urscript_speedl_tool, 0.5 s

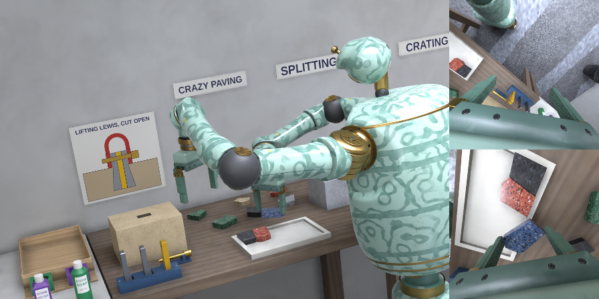R 59 726 1959, -1 100 1, -81 -1 58, 85. L -136 501 1555, 0 100 0, -64 0 -77, 110. Base. Camera 1608, -3 25 97, 99 14 0

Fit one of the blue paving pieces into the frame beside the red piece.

speedl(in_tool([0.100, -0.058, -0.007, 0.00, 0.00, -1.64]), a=5) # right
rq_move(82) # right
speedl(in_tool([0.000, 0.000, 0.000, 0.00, 0.00, 0.00]), a=5) # left
rq_move(0) # left
set_base([0.000, 0.000, 0.000])
